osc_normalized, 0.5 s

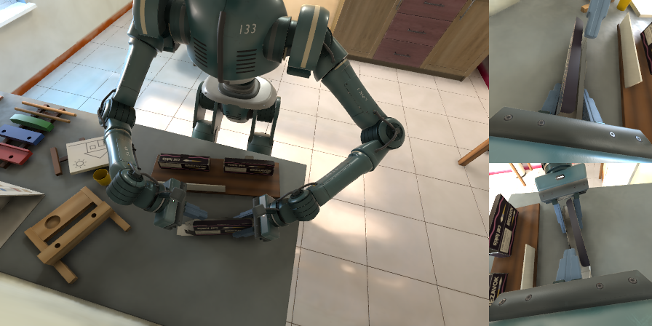R 489 46 71, -18 68 -71, 97 26 0, 0. L 474 143 16, 21 -72 -67, -96 -27 -1, 35. Base. Camera 716 186 680, -57 -10 -82, -24 97 6

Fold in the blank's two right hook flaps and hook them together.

[0.066, -0.301, -0.019, -0.332, -0.048, -0.287, 0.44, 0.000, 0.000, 0.000, 0.000, 0.000, 0.000, 0.37, 0.000, 0.000, 0.000]
